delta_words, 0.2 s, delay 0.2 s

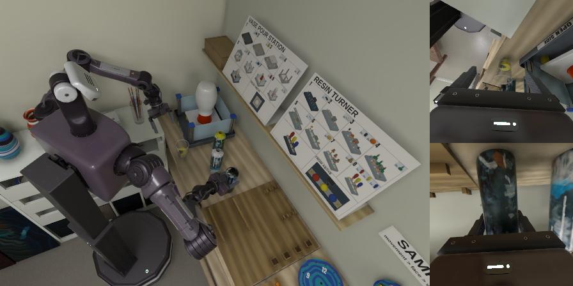R 191 1071 639, 78 26 57, -59 0 81, 64. L -189 1012 916, 32 86 -39, 68 8 73, 110. Base. Camera 1174, 7 78 63, 100 -9 0

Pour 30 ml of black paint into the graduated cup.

R down 1 tipaway 0 open 31 L right 0 B500500500
